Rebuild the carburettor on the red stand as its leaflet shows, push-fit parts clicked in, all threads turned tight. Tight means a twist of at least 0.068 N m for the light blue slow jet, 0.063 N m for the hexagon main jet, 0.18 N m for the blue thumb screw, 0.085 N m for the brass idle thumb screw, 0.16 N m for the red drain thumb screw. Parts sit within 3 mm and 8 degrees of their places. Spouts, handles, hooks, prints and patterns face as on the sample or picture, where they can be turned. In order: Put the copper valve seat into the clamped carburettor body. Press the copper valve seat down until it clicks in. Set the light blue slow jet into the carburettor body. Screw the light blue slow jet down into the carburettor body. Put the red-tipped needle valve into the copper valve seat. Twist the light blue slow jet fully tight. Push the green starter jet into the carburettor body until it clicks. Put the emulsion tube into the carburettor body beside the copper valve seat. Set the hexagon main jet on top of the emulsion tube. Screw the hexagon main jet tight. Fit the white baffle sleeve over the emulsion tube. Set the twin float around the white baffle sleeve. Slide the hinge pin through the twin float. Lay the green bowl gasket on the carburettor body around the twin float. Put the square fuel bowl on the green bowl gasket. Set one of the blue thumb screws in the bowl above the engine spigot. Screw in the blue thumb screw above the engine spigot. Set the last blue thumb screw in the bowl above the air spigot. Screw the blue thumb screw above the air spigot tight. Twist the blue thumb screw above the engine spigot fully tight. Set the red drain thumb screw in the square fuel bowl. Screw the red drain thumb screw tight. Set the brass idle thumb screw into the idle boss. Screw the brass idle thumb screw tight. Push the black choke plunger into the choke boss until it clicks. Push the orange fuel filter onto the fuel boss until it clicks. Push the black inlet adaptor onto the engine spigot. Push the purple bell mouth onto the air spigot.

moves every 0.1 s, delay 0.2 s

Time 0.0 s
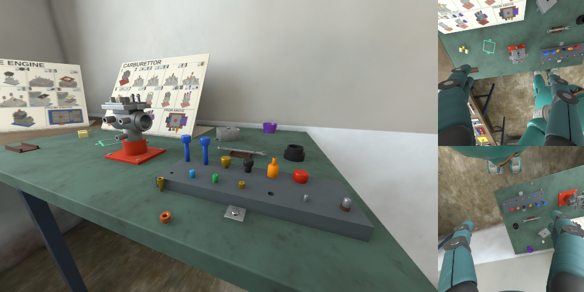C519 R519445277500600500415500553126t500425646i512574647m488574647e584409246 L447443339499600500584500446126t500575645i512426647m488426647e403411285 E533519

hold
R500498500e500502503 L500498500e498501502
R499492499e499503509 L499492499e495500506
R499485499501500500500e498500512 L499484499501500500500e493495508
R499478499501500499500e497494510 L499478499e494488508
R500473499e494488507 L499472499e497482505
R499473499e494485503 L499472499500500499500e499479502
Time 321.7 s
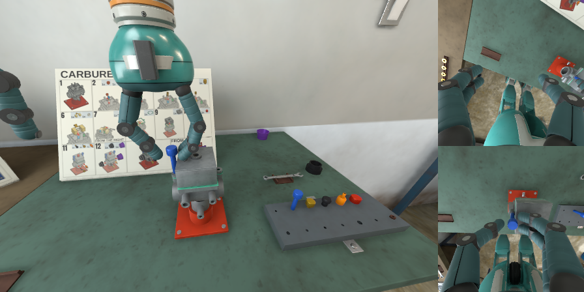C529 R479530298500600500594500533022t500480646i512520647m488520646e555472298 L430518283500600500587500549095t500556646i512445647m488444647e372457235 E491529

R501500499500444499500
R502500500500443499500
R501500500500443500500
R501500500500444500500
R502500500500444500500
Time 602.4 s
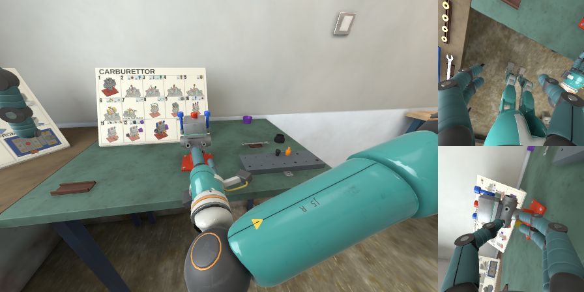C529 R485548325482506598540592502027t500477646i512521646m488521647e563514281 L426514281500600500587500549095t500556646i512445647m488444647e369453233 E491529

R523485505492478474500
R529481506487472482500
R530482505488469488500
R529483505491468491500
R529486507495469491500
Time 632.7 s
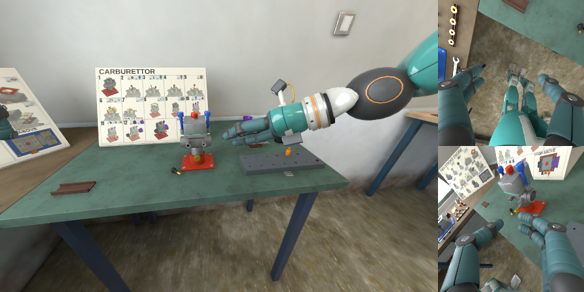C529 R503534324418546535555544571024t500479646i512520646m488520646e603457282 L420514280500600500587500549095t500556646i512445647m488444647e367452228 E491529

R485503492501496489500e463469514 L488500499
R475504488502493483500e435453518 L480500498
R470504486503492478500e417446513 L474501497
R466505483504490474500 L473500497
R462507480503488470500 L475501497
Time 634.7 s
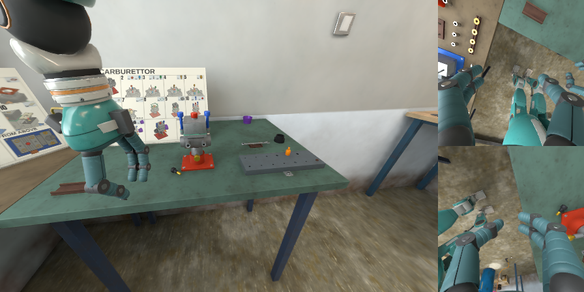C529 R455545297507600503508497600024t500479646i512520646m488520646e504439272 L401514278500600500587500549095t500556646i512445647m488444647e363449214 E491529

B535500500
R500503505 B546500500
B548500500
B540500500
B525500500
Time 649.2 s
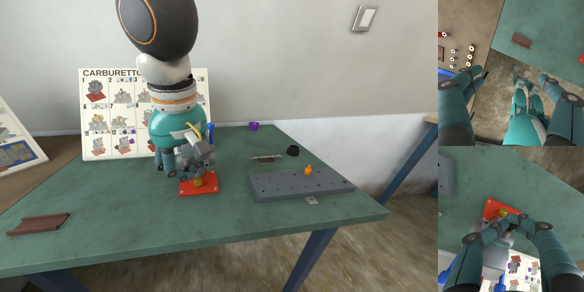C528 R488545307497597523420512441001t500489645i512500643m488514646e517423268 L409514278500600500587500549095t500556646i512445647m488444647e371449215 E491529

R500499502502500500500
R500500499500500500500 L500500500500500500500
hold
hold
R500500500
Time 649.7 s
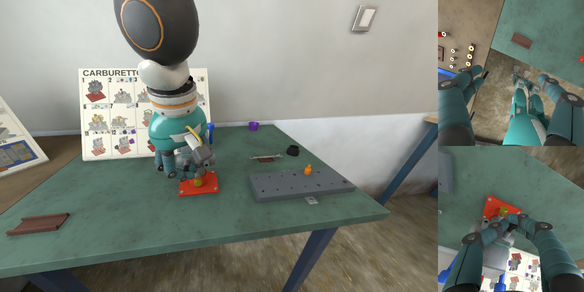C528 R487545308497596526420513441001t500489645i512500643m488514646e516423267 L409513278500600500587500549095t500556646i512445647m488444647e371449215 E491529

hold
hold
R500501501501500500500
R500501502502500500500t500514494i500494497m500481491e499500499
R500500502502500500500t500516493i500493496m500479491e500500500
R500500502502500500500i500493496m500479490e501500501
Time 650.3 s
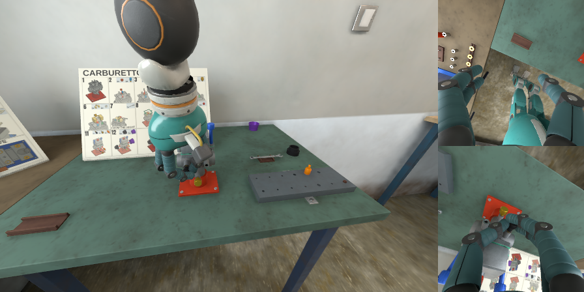C528 R488545308497596527420514441001t500489645i512500643m488514646e516423267 L409513278500600500587500549095t500556646i512445647m488444647e371449215 E491529

hold
hold
hold
R500500503
R500500504
hold
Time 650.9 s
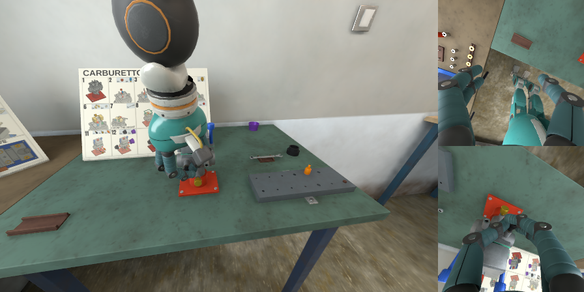C528 R488545309497596529420515441000t500490645i512497642m488514646e516423267 L409513278500600500587500549095t500556646i512445647m488444647e371449215 E491529

R499500504
hold
hold
R499500505
R499500506
R499500506
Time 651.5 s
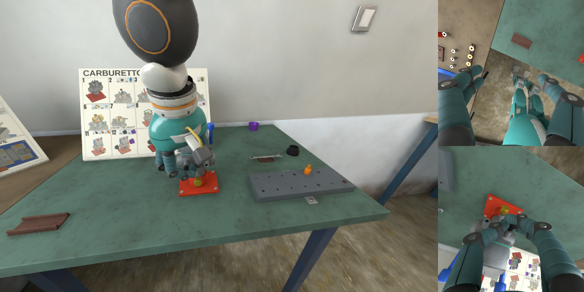C528 R488545309497596529420515441000t500490645i512497642m488515646e516423268 L409513278500600500587500549095t500556646i512445647m488444647e371449215 E491529

R499500506
hold
R499500506
hold
Ri500494497m500477489
hold
R499500507
R499500508
hold
R499500509
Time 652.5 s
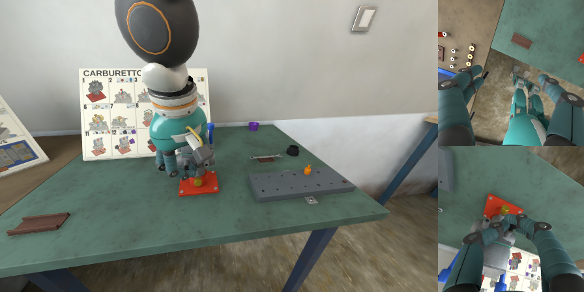C528 R488545309497596528421515441000t500491644i512497642m488515646e517424268 L409513278500600500587500549095t500556646i512445647m488444647e371449215 E491529

hold
hold
R498500509
R498500510
Rt500517490m500481493
R498500511
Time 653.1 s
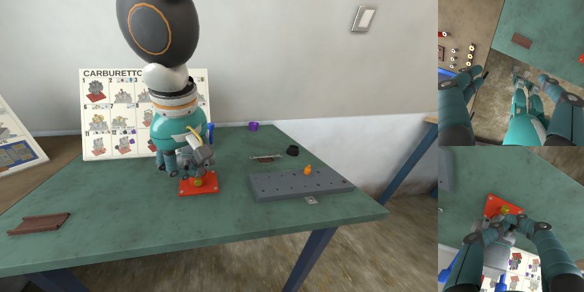C528 R488545310497596528421515441000t500491644i512497642m488515646e517424269 L409513278500600500587500549095t500556646i512445647m488444647e371449215 E491529

hold
hold
hold
R497500511
R497499512502500501500
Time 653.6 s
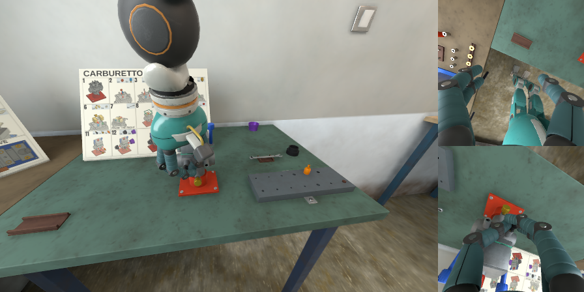C528 R488545310497596528421515441000t500493643i512497642m488517647e517424270 L409513278500600500587500549095t500556646i512445647m488444647e371449215 E491529

R496500513
R496500514
R495499515
R495499516502501501500
R495499518
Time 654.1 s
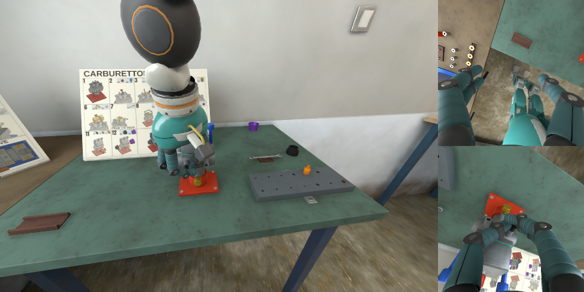C528 R488545311497596528421515440000t500493643i512497642m488517647e518424270 L409513278500600501587500549095t500556646i512445647m488444647e370449215 E491529

R495499519
R494499520
R494499521503501502500
hold
hold
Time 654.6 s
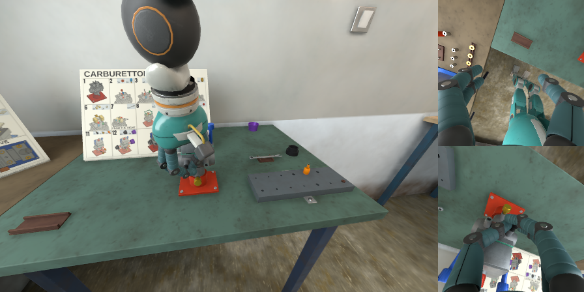C528 R488545311497596528421515440000t500494642i512498641m488518647e518425271 L409513278500600501587500549095t500556646i512445647m488444647e370449216 E491529

R492499524503502501500t500511495i500495499m500483495
R490499526504503502500t500504499i500498500m500494499
R499502504500500500500t500501500i500499500m500499500
Rt500501500i500499500m500499500
R498504504499501499500t500501499m500498499
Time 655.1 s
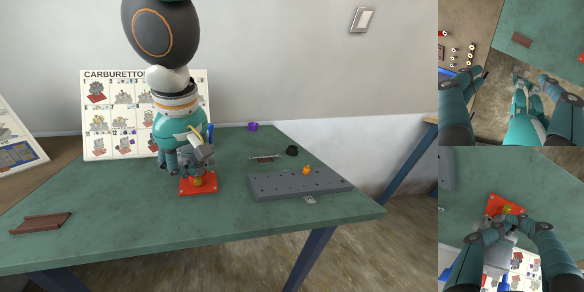C528 R488545312497596529420515441000t500493643i512498642m488519648e517425271 L409513278500600501587500549095t500556646i512445647m488444647e370449216 E491529

hold
hold
Ri500500501
R498500503501500501500m500497500
R497499501503500501500t500502499i500501501m500496499
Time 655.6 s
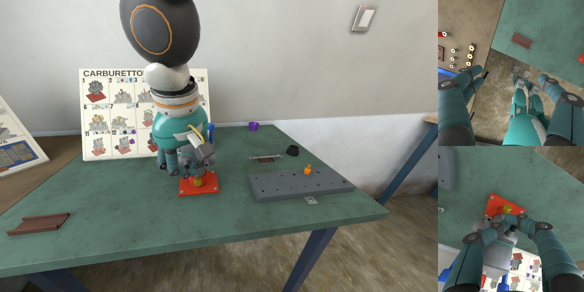C528 R488545311498596528421515441000t500491643i512497641m488520648e518424270 L409513278500600500587500549095t500556646i512445647m488444647e370449215 E491529

R496498499503500501500i500502501e491497490
R496497497503500501500t500502499e494497492
R496495495503501501500m500496499e494495490
R496493492504501502500i500502500e492493486
R498491487t500501499i500505501e493491485
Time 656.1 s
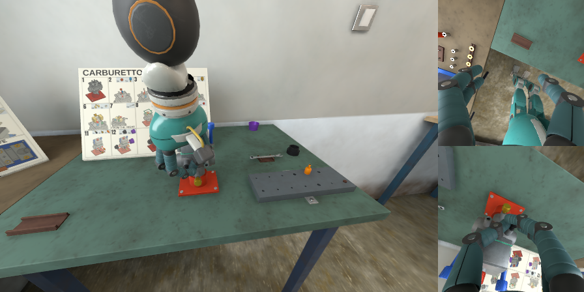C528 R488544309496595532421517442000t500490644i512498642m488518647e515423266 L409513279500600500587500549095t500556646i512445647m488444647e371449215 E491529

R501490484t500498501i500509503m500497500e494488483
R502489483t500496502i500511504m500497500
R503489484t500496502m500497500
R502493490i500506502
hold
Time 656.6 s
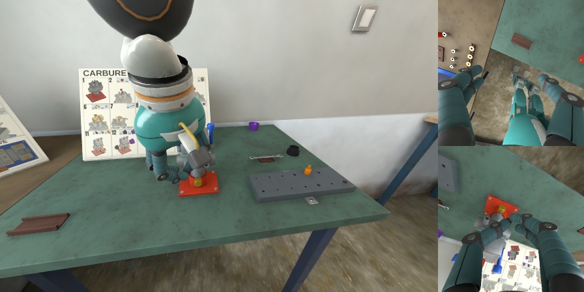C528 R488539301495594535420517443005t500488645i512509645m488513647e511416255 L409513278500600500587500549095t500556646i512445647m488444647e371449215 E491529

hold
hold
R514495500498486495500
R528490500497473490500
R534488500497469489500
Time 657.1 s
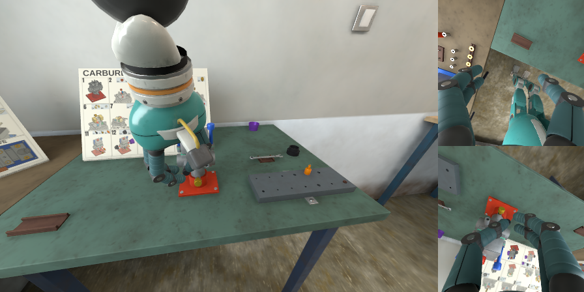C528 R488538300495594534422518440007t500487645i512511646m488512647e511415255 L409513278500600500587500549095t500556646i512445647m488444647e371449215 E491529

R534489500496468489500e557488533
R533488500496467490500e574494540
R533489500496468490500e579502537
R533487500496468491500e576507527
R534488500496467491500e574514521
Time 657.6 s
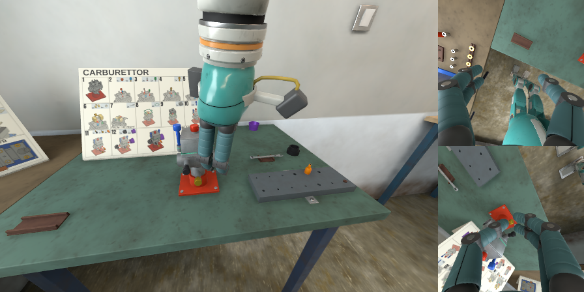C528 R506531301496597525473523406007t500487645i512512646m488512647e539408271 L409513279500600500587500549095t500556646i512445647m488444647e371449215 E491529

R533489500496466492500e571519515
R533488501496467493500e562513504
R533489500496467494500e550508496
R533488500496466494500
R533488500495466495500
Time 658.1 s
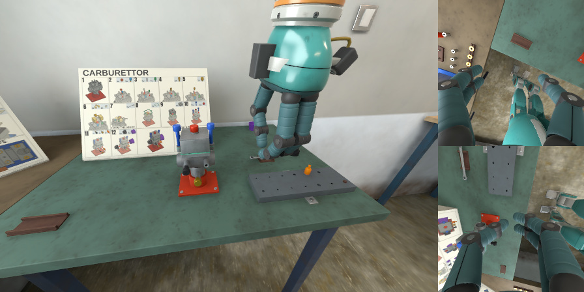C528 R526524300498599515541514410007t500487645i512512646m488512647e582416279 L409513278500600500587500549095t500556646i512445647m488444647e371449214 E491529

R532488500495466496500e543510488
R532488501496466496500e542515488
R532489500496467496500e537512486
R529490500496471498500e529508485
R524491500496475498500
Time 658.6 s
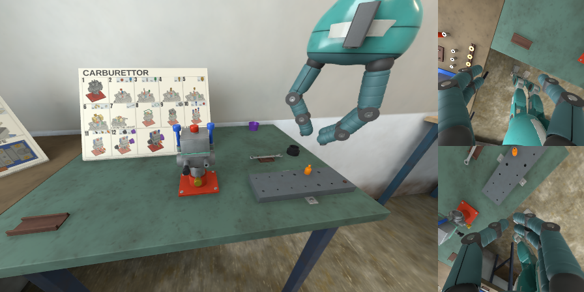C528 R542518300499600506584504446007t500487645i512512646m488512647e601420274 L409513278500600500587500549095t500556646i512445647m488444647e371449215 E491529

R518493500497481499500
R512495501498486499500
R506498501499492499500
hold
R500500500
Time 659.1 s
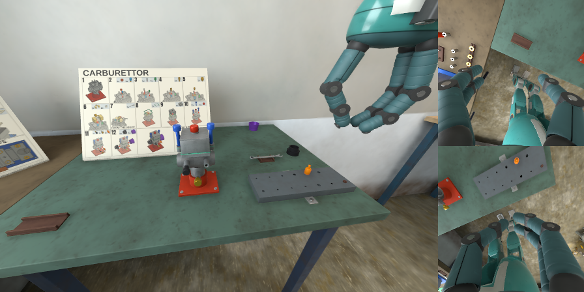C528 R553514300500600500598500480007t500487645i512512646m488512647e613423268 L409513278500600500587500549095t500556646i512445647m488444647e371449215 E491529

hold
B499500500
B490500500
B475500500
B461501500
B453501500
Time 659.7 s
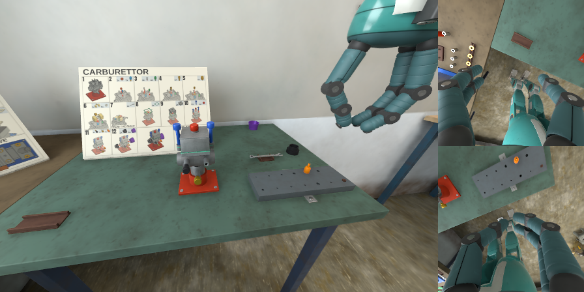C528 R553514299501600499598499481007t500487645i512512646m488512647e613423267 L410514277500600500587500549095t500556646i512445647m488444647e371449214 E491529

B455500500
B465500500
B482500500
hold
hold
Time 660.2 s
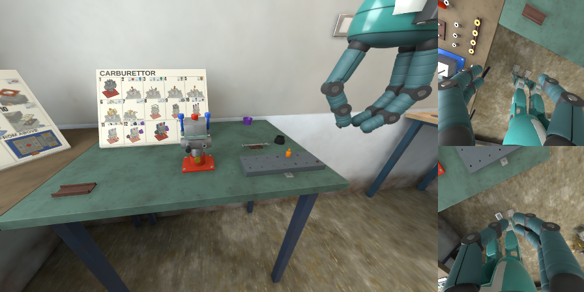C529 R545514299500600500598500481007t500487645i512512646m488512647e605424267 L402514276500600501587500549095t500556646i512445647m488444647e363450213 E491529

hold
hold
hold
hold
hold
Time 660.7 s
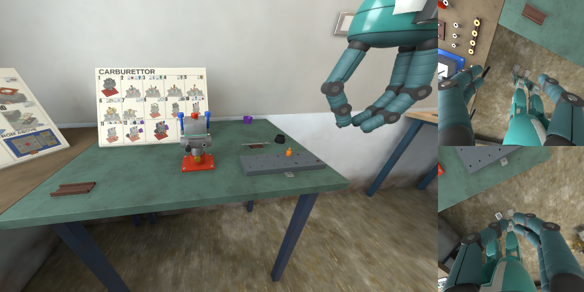C529 R552515306501600500598500481007t500487645i512512646m488512647e611425273 L408514284500600500587500549095t500556646i512445647m488444647e369450220 E491529

hold
hold
R503509514500484500500t500498501i500502501m500502500
R505519530500469500500t500490501i500510501m500509500
R506525536500463500500t500490500i500510500
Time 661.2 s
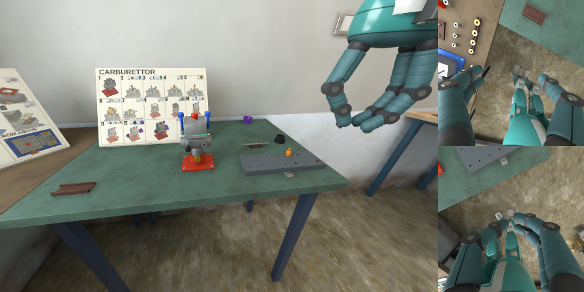C529 R552515306500600500599500484007t500487645i512512646m488512647e611425273 L408514284500600500587500549095t500556646i512445647m488444647e369450220 E491529

R506524536500462500500e490517518
R506523535501462500500e489517517
R506523535501462500500e490519516
R506522536501462500500e490521516
R506524535500462500500e488523517
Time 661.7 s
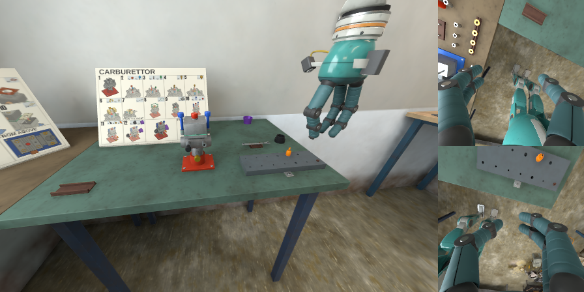C529 R555528325500600500587500550027t500477645i512521646m488521647e607434282 L408514284500600500587500549095t500556646i512445647m488444647e369450220 E491529

R506523535501462500500
R506522536501462500500
R507523535501462500500
R506523534501462500500
R505520531501466500500
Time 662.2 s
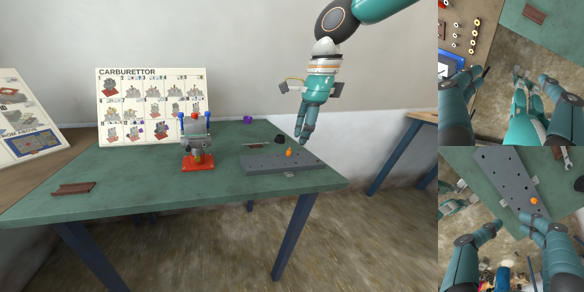C529 R558541345500600499534501594027t500477645i512522646m488521647e600447291 L408514284500600500587500549095t500556646i512445647m488444647e369450220 E491529

R504518525501473499500
R503517516501483499500
R502516507501492500500
R501510502
hold
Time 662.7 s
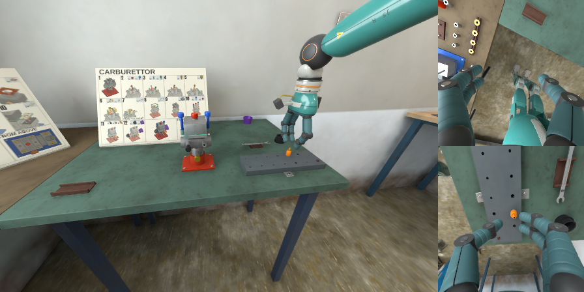C529 R560551358500600500486500599027t500477645i512522646m488521647e592461297 L408514284500600500587500549095t500556646i512445647m488444647e369450220 E491529

R500500500500500500500
hold
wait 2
R499507501
R499514502
R499516501
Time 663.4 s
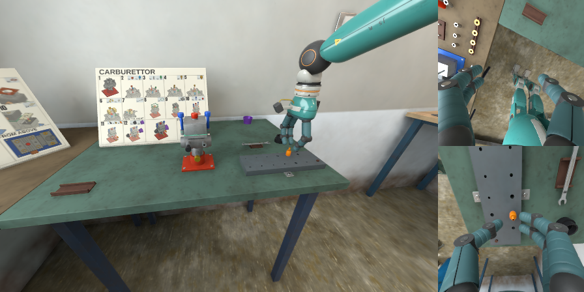C529 R560553358500600500485500599027t500477645i512522646m488521647e592463297 L408514284500600500587500549095t500556646i512445647m488444647e369450220 E491529

R500512500
R500508500
R500506500
R500503500
R500501500
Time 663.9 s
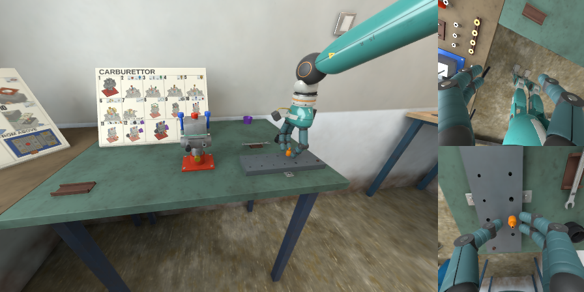C529 R560560358500600500485500599027t500477645i512522646m488521647e590468298 L408514284500600500587500549095t500556646i512445647m488444647e369450220 E491529

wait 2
Rt500505500i500496500m500494499
hold
Ri500496500m500494500
Rt500505500i500496500m500495500
Rt500504500i500496500m500496500
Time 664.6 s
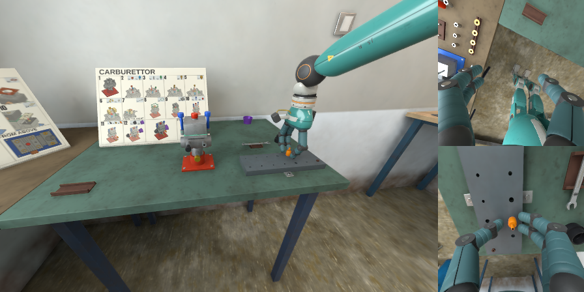C529 R560560358500600500485500599021t500480645i512519646m488518646e590468298 L408514284500600500587500549095t500556646i512445647m488444647e369450220 E491529

Rt500504500i500496500m500495500
Rt500504500i500496500m500495500
Rt500504500i500496500m500495500
Rt500504500i500496500m500495500
Rt500499500i500496500m500500499
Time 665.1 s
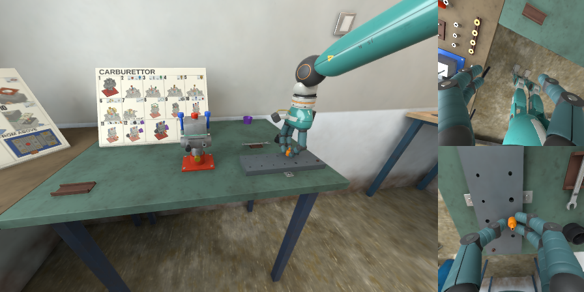C529 R560560358500600500485500599009t500486645i512514646m488511647e590468298 L408514284500600500587500549095t500556646i512445647m488444647e369450220 E491529

Rt500499500i500495500
Rt500505498i500497499m500496498
Rt500511496i500496498m500492498
Rt500510496i500497498m500493498
R500498500i500495498m500493498
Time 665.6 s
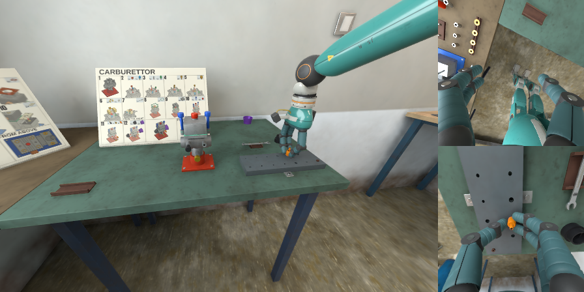C529 R560560358500600500485500599006t500486646i512510647m488510646e590468298 L408514284500600500587500549095t500556646i512445647m488444647e369450220 E491529

R500494500t500509496i500494497m500493497
R500490500t500508497
R500488500m500492497e500489500
R497485498501503502500
R492481495503507506500
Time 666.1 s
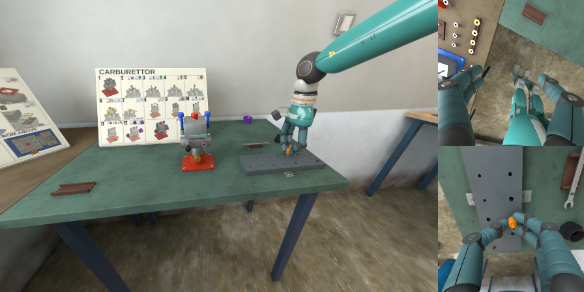C529 R560558358500600500485500599004t500489645i512511646m488509646e590466298 L408514284500600500587500549095t500556646i512445647m488444647e369450220 E491529

R486482490504513513500
R480484487505518519500
R477488484504520522500t500509496i500494498
R475489484503520523500
R475489484502521525500t500510495i500493497m500491496
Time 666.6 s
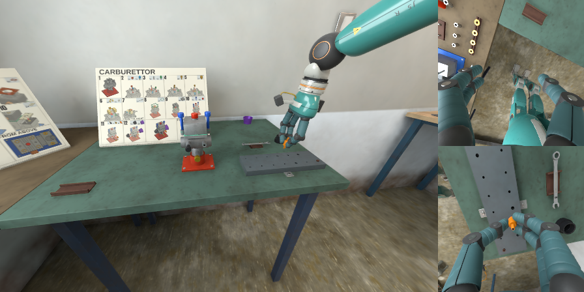C529 R553549355483598507504493600004t500489645i512511646m488508646e600459293 L408514284500600500587500549095t500556646i512445647m488444647e369450220 E491529

R475488485500520525500t500511495i500492497m500490496
R476490484499518525500t500512495i500491497
R475490485498517527500t500509496i500493497m500491496
R476490485496516527500t500511496i500492497m500490496
R476490484495515527500t500511495i500491496
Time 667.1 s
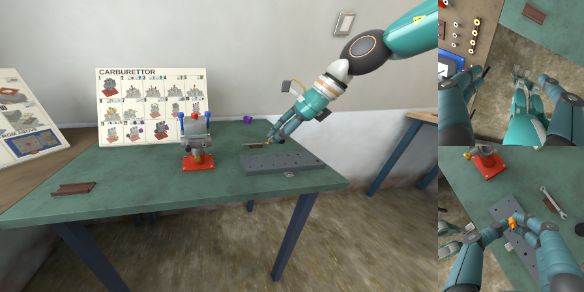C529 R539543346448582523542502591003t500489645i512511646m488508646e614459284 L408514284500600500587500549095t500556646i512445647m488444647e369450220 E491529

R474491484494515527500
R472492484494517526500
R468494484495519523500e498514501
R467498485497522517500t500509496i500493497m500491496e486504514
R468501487499526512500t500507497i500495498m500492497e477509520
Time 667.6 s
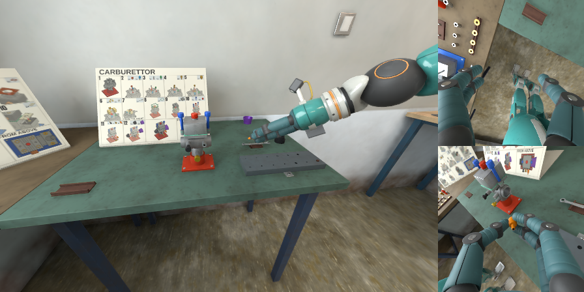C529 R524537338423552537559536572003t500489645i512510646m488508646e622470277 L408514284500600500587500549095t500556646i512445647m488444647e369450220 E491529

R471507489502528508500e473528520
R473507492505529505500e467548517
R475513492507530504500t500509496i500494497m500492496e457563515
R476512493511530505500t500510496i500493497m500491496e446567509
R475511494515528507500t500511495i500492497m500490495
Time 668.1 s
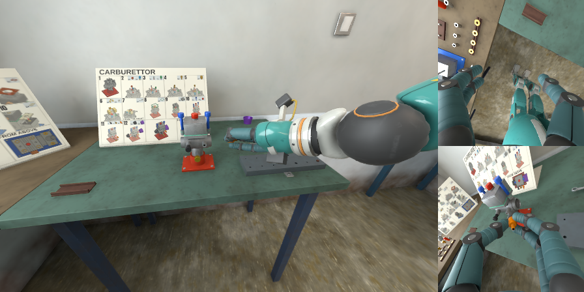C529 R508538332439535571576551541003t500489645i512511646m488508646e610482286 L408514284500600500587500549095t500556646i512445647m488444647e369450220 E491529

R476511495517525508500
R479512496516521508500m500490495
R482510500514516507500t500510496i500493497m500491496
R487509506509508505500t500508497i500495498m500493497
R492509509504503502500
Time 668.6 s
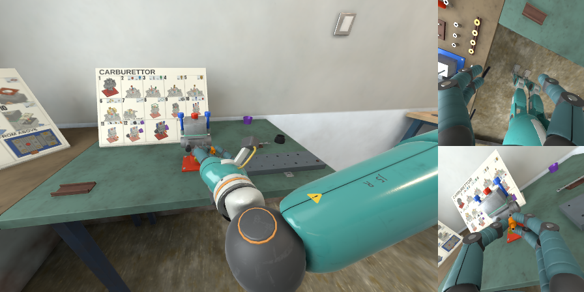C529 R496544329477509597582555514003t500489645i512510646m488508646e580515285 L408515284500600500587500549095t500556646i512445647m488444647e369450220 E491529

R497505507
hold
hold
R500500500
hold
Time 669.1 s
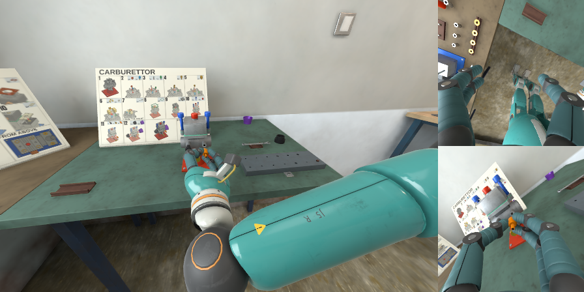C529 R492547332485501599581557512003t500489645i512511646m488508646e571520282 L408514284500600500587500549095t500556646i512445647m488444647e369450220 E491529

hold
R500500501
R499500503
R499500505
R499500506
R499500506
R499500505
R499500505
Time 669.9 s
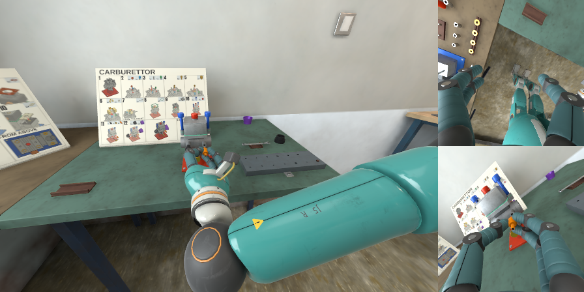C529 R492547334485501599581557512003t500489645i512511646m488508646e571520283 L408515284500600500587500549095t500556646i512445647m488444647e369450220 E491529

R500500505
R500500504
R500500503
R499500503
hold
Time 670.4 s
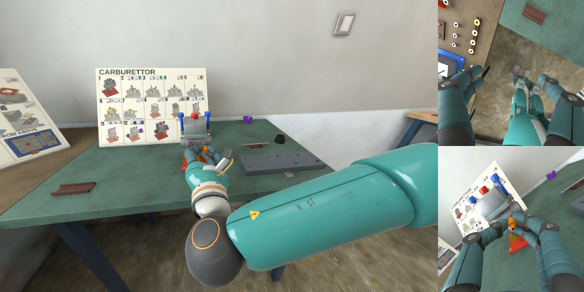C529 R492547336485501599581557512003t500489645i512511646m488508646e570519283 L408514284500600500587500549095t500556646i512445647m488444647e369450220 E491529

R500500502
R500500503
R500500504
R499500503
R499500503
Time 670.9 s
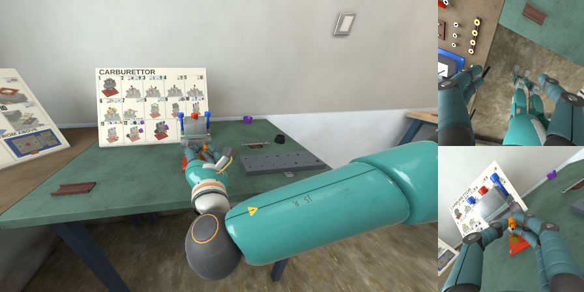C529 R491547338485501599581557512003t500489645i512511646m488508646e570519284 L408514284500600500587500549095t500556646i512445647m488444647e369450220 E491529

R499500503
R499500503
R499500503
R499499503
hold
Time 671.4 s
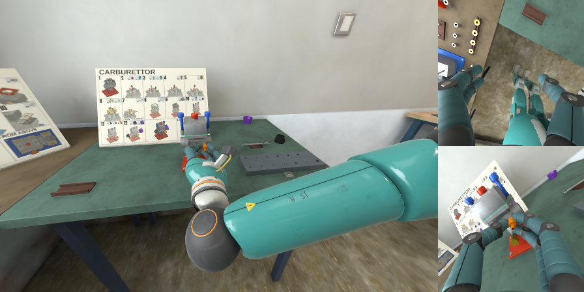C529 R491547339485501599581557512003t500489645i512511646m488508646e570518284 L408514284500600500587500549095t500556646i512445647m488444647e369450220 E491529

R500500500i500494498m500491496
Rt500509496
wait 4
R500499501t500511495i500492497m500489495
R500499502t500517491i500487494m500484492
R500499503t500519490i500485493m500482491
R500499504t500522488i500483492
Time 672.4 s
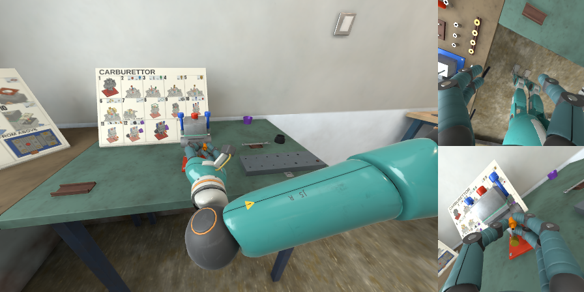C529 R491547340485501599581557512003t500489645i512511646m488508646e569518284 L408514284500600500587500549095t500556646i512445647m488444647e369450220 E491529

R500499504t500524486i500481491m500481491
R500499505
R500499506
R500499507
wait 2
R500499508t500526484i500479490m500479489
hold
